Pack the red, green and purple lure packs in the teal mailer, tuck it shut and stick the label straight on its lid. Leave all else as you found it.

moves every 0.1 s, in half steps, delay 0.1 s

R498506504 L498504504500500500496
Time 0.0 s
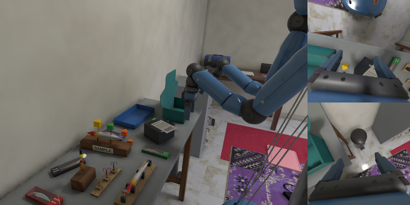C523 R593612584469589534565494575094e657585508 L551611480500600500465500406094e601577427

R516502507 L492502494503490497500
R546498511 L485498479507472496490
R574494514 L479496465512458495500
R594490515 L475494458513452494494
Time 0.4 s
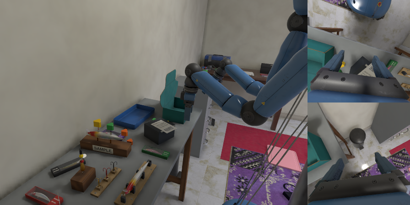C523 R606610586469589534565494575094e661586506 L548610473502600507488507401079e601578423

R603488518 L474492457515448493500
R608490519 L474492457515448493494
R606490521 L474494457515448493500
R605490519 L472494458513448494495
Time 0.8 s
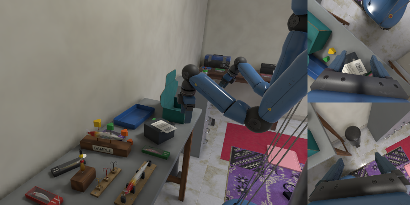C523 R630606589468588534565494575094e665586502 L543607463502598520528519406067e602580415

R594492518 L470494458513448494500
R577494517 L470492455515448493495
R549498511 L470492455516448494500
R519502507 L470492455515448496500
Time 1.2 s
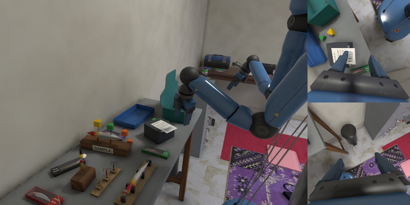C523 R644604591468588534565494575094e666586503 L537605454497595530559526424062e604582408

L470492455513448494500
L470492455515448493495
L470494455515448493500
L470492455515448493497
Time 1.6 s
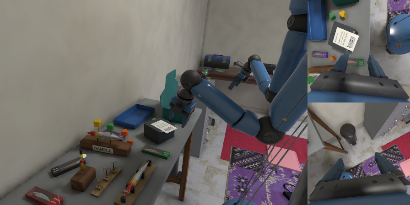C523 R644604592469589534565494575094e666586503 L531602443488592538585529457057e606583403

L470492455515448493500
L469492453513448494500
L469492453513448494500
L467492452513448494500
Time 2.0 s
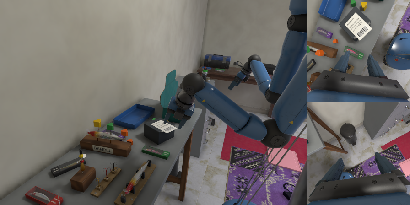C523 R644604592469589534565494575094e666586503 L524599430475588541596527503054e608584399

L469492450515448493500
L469492450515448493500
L470492452513448494500
L469492450513446494500
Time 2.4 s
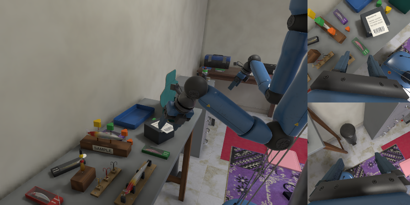C523 R644604592469589534565494575094e666586503 L519597420464585539590520538054e609584397

L469492450515446493500
L469492450515448493500
L470492449513448494500
L470492449513448494500
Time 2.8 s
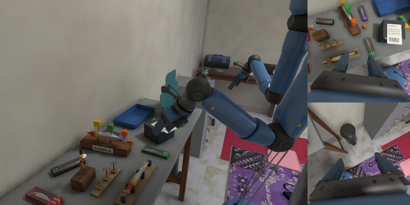C523 R644604592469589534565494575094e666586503 L511594406453583531564508576054e609584395

L473492452513452494500
L475494458512458495500
L483498473507470496500
hold
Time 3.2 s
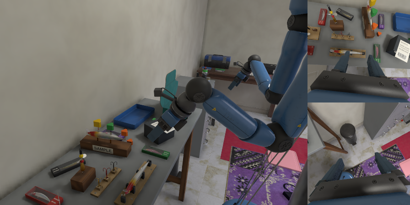C523 R644604591469589534565494575094e666586503 L507593398448582524542500591054e607584394

L497502503
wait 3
R498506504
R498508507 L497504505
R498510507 L496506508
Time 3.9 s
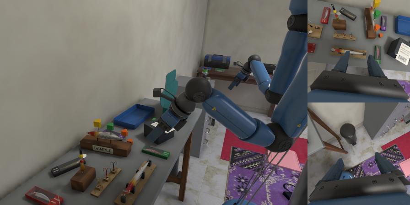C523 R644604592469589534565494575094e666586503 L507593398448582524542500591054e607584394

hold
hold
R498504504
hold
B501501500
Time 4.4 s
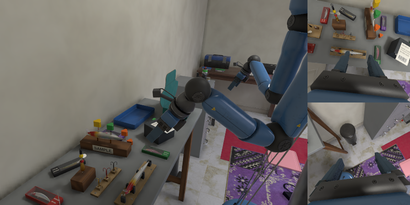C523 R644605592469589534565494575094e666586503 L507593399448582524542500591054e607584394

B506505501
B512511503
B518517504
B524522504
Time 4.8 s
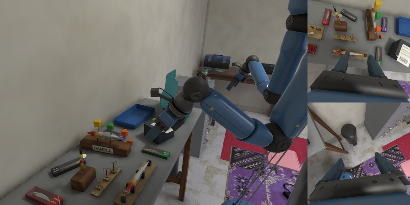C523 R636605589468589534565494576094e660586501 L501593395447582523541500591054e601584391

B529526505
B533529507
B535532508
B537534507
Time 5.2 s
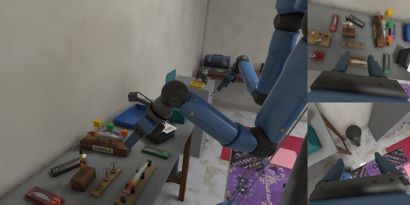C523 R616605582468589533563494577094e641586494 L485593385447582523539500592054e584584383

B538535507
B539535508
L497502497 B537533507
B535532506
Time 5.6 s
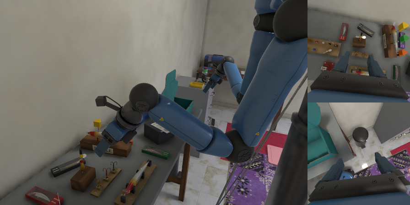C523 R588607574468589531562495579094e618586482 L461594374447583520537501593054e565584372

B532530507
B529528507
B524523506
B520517504
